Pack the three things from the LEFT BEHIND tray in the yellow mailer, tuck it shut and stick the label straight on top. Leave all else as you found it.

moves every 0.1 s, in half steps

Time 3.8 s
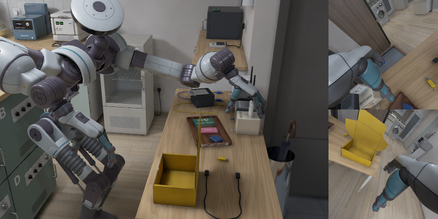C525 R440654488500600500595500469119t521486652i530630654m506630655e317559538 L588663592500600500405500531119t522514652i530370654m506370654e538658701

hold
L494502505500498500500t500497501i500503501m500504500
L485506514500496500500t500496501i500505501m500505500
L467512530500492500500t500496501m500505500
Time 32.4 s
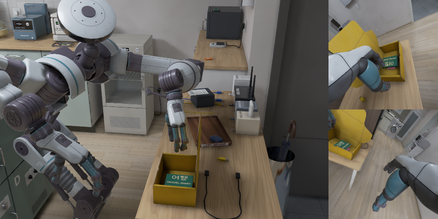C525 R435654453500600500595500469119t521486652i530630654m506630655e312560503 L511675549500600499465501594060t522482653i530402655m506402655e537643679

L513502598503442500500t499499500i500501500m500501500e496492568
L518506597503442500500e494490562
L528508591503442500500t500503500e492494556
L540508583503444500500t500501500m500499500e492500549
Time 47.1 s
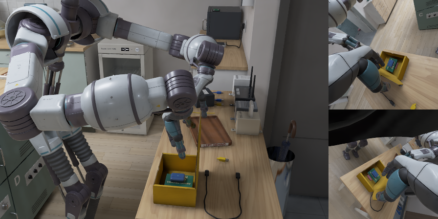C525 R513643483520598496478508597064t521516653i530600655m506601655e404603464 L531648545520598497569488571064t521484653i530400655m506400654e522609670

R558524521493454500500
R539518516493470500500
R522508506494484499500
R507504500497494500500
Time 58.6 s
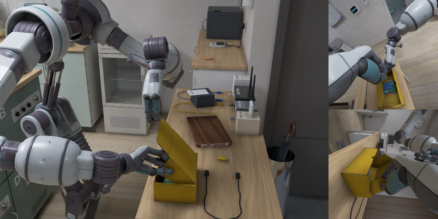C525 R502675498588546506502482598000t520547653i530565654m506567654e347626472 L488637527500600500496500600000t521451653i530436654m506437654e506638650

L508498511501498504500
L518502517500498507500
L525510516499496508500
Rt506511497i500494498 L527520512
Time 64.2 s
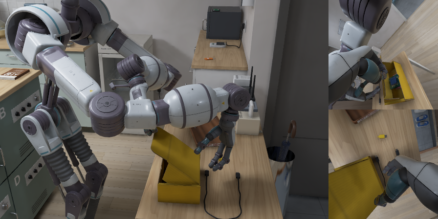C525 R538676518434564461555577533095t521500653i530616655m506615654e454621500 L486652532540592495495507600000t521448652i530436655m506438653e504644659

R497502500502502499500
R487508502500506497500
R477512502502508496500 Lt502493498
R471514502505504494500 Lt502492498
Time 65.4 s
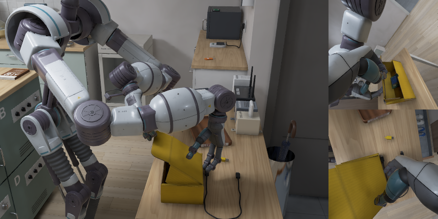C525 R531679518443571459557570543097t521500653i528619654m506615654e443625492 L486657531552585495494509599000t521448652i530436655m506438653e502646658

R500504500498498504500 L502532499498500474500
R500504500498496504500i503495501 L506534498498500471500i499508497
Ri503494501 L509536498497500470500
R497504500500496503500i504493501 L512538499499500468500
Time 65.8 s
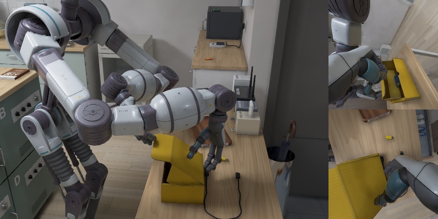C525 R532679518444571457557571542097t521500653i528619654m506615654e444625493 L485663531570571494496512599000t521448652i530436655m506438653e500649658

R497504500499496506500i504492501 L514538499498500467500e500504507
R498502501499496506500i503492501 L513534500498500467500
R498502501498496504500i503492501 L510530500498502467500
R496500501498496504500 L509526498497502470500
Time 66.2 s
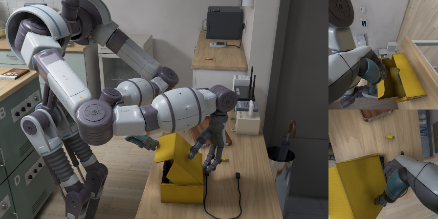C525 R532679518444570456555572543095t521500653i531616654m506615654e445625493 L488668531584553493500514599000t521448652i530436655m506438653e500650658

R496500501i502493501 L509522498498500474500
L507516500498500481500
L506510501
Ri500494501
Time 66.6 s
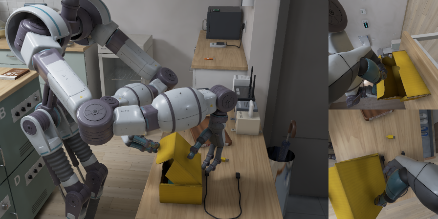C525 R532679518443569455554572543095t521500653i531615654m506615654e445625493 L489670530589544492501515599000t521448652i530436655m506438653e499651659

hold
Ri500495501
Ri500496501
R500500500501498502500i500496501 L504504499500500497500
R502500499500496503500 L512512496500498490500
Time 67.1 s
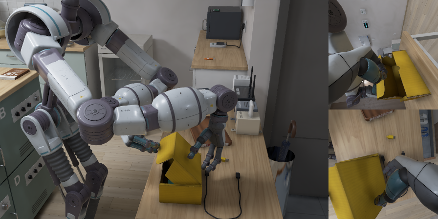C525 R532679518444569455554572543094t521500653i530614655m506615654e445625494 L489671530590542492502515599000t521449652i530436655m506438653e499651659

R502500499500494503500i500497501 L520518493499498488500e502496496
R503500498i500497500 L527524492
R503500498 L528524494499500506500
R500502497503502500500i500498500 L525520496502500526500
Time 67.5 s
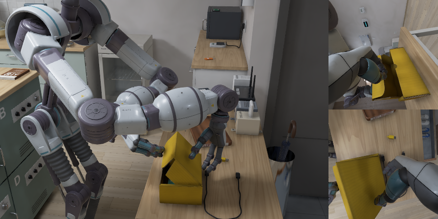C525 R532679518444569454552573544094t521500653i530613655m506615654e446624494 L494675529591542493500516599000t521449652i530436655m506439653e499651659

R496502498503504498500i500499500 L520510497504500542500e510492517
R495502496506506495500i500501500 L519502498504500549500e515486516
R493504498507508492500 L514502499506502551500e518482517
R492504496510512490500 L514502499507506552500e520478520
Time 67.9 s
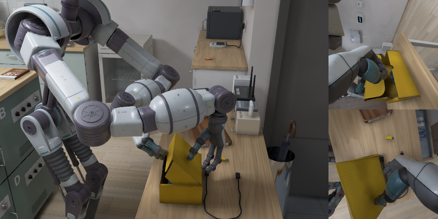C525 R531679517445573460558568545094t521500653i530614655m506615654e443625492 L496677529571570495497511599000t520449652i530436655m506439653e501649662

R492504496513512488500i500501499 L513502500510508553500e522472519
R489506496514512485500 L511506502512512553500e523470518
R489508496514514482500i500501500 L506510501511514552500e521474514
R487510492517514480500 L503512500509512548500e518480514
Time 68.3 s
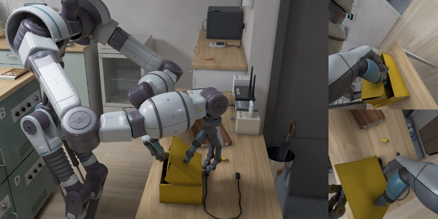C525 R530680517451582472569557544096t520499653i530615655m506615654e435628488 L496680530541591497502503600000t520449652i530436655m506439653e506643666

R485512494517512480500i500501500 L498512501508512541500t502493498i500507498
R486512495514510479500 L496512501506510531500t501501500i500501500m500498501
R489510496512508483500t502502500 L496510501503506520500i500501499
R493508498507504490500 L497506500501502512500
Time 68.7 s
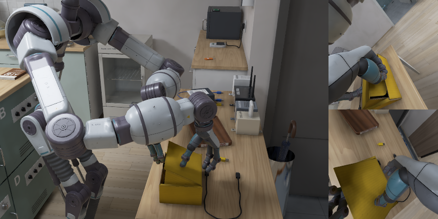C525 R528682517459590483578544544096t520499653i530616654m506615654e424632483 L495683530523597498507500600000t520450653i530436655m506438654e507641667

hold
hold
R500500500500500500500
R500500500t503502501
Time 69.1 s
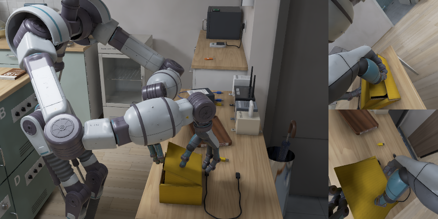C525 R528682516460590483579543544095t521500653i530616654m506615654e423632483 L494683530521598499507500600000t520450652i530436654m506437654e507641667

hold
hold
R500500500500500500500 L502500499
hold
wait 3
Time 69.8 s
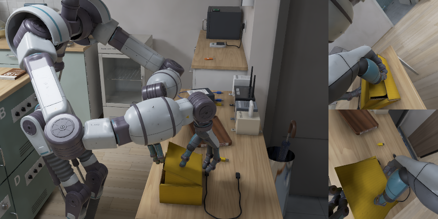C525 R528682516460590483578543544095t522501654i530616654m506615654e423632483 L494683530521598499507500600000t520450652i530436654m506438654e507641667

R500504500502500499500t501498500i501501501m500502500 L491494504500502500500t501499500
R498508501502502496500t500498500 L478488511502502499500
R499510498504508495500t500498500i500501500 L465482526506504495500
R498510497505512494500t500499500 L458478544511510492500i500502500
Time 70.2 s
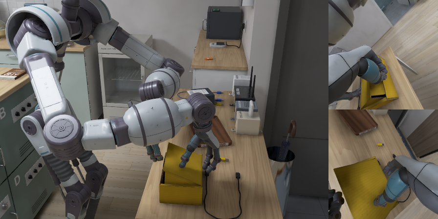C525 R528683517461591485580541543099t522498653i530617655m506617654e422633483 L490681533523597500509498600000t520450653i530435654m506437654e508641668

R496510495507514490500 L470482570516514488500t501498500
R494512495508514487500 L487490592522516486500
R492512496510510483500 L503500608524518485500t501502500i499498499m500496500e528458557
R492512496512504479500 L514504612524518485500t501509501i500491500m500491501e525454566
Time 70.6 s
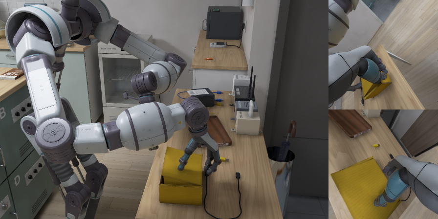C525 R528684516466594492586534538100t521498653i530618655m506617654e415635481 L487678548531595508518486597000t520450653i530435655m506437654e512635677

R489514496512500476500t502501500 L520508613525516486500t501514500i500486500m500486500e520458573
R491512494512500476500 L522508613525516486500i500487500m500487500e514460572
R492512496510500483500 L522510613522516486500e511462574
R496506498506500491500 L524512612522516486500e508462577
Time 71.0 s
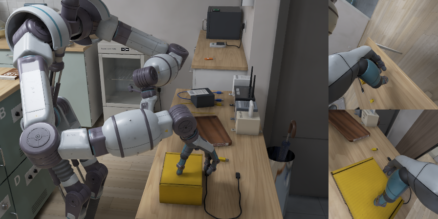C525 R527687515481598500590518540099t522498653i530618655m506617654e405638479 L491680572543589517527469591021t521463653i530422654m506422654e515627693

R503494500502498496500 L527512612523516488500
R509482498500496497500t500502500i500498500m500498500 L528512614523516488500
R512474499502482496500t500506500i500495500m500495500 L526512615522514486500
R512470499504466495500t499509500i500492500m500491500 L525512614522514486500
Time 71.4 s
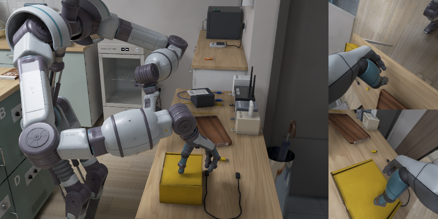C525 R528684515484599501588514545094t522501653i530615655m506615654e405637478 L498682598555580525534452581024t522464653i530420654m506420654e514620710

R511474502505454494500t499510500i500490500m500490500 L527514612522516486500e487462580
R514480502504448492500t499511500i500490500m500489500 L527514612522516486500e483460580
R512486503504444492500t500511500i500489500m500489500 L528516614522514486500
R514484502504444492500t500510500i500489500m500489500 L527514612522514486500
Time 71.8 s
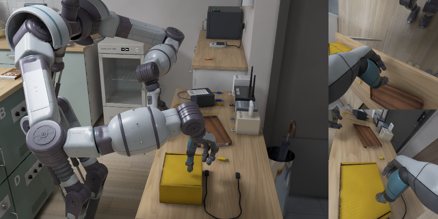C525 R531680516490599499570508571071t521512653i530604655m506603654e412635480 L503684619565571528537439570024t522464653i530420654m506420654e510612728

R515486504505444494500t500510500i500489500m500489500 L525516614522516486500
R517486502504442495500t500509500i500490500m500489500 L525514614522516486500
R517486502502444493500t500509500i500489500m500489500 L527514612522516486500e456466581
R515488504502448493500t500509500i500489500m500490500 L527514612522514486500e452464579
